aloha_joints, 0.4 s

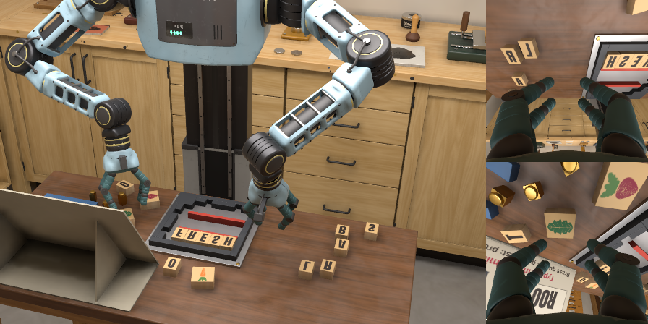R joints 15 54 -65 127 -157 67 129, 323 -137 74, 27 17 -95, -52 85 0, 56, tips 19 -36 131, 19 36 131, -19 37 131, -19 -36 131. L joints 80 46 -109 92 -84 81 -51, 396 233 133, -36 4 -93, -10 -99 0, 36, tips 19 26 131, 19 -26 131, -19 -26 131, -19 26 131. Torso joints 910. Base. Camera 1584 391 991, -84 -16 -51, -19 98 0
[1.405, 0.798, -1.908, 1.608, -1.460, 1.406, -0.890, 0.32, 0.019, 0.026, 0.131, 0.019, -0.026, 0.131, -0.019, -0.026, 0.131, -0.019, 0.026, 0.131, 0.264, 0.947, -1.131, 2.224, -2.734, 1.172, 2.245, 0.50, 0.019, -0.036, 0.131, 0.019, 0.036, 0.131, -0.019, 0.037, 0.131, -0.019, -0.036, 0.131, 0.910, 0.000, 0.000, 0.000]

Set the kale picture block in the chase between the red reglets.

[1.405, 0.797, -1.908, 1.608, -1.461, 1.406, -0.890, 0.32, 0.019, 0.027, 0.131, 0.019, -0.026, 0.131, -0.019, -0.025, 0.130, -0.019, 0.026, 0.131, 0.233, 0.985, -1.112, 2.229, -2.763, 1.133, 2.293, 0.51, 0.019, -0.037, 0.131, 0.019, 0.037, 0.131, -0.019, 0.037, 0.131, -0.019, -0.037, 0.131, 0.910, 0.000, 0.000, 0.000]
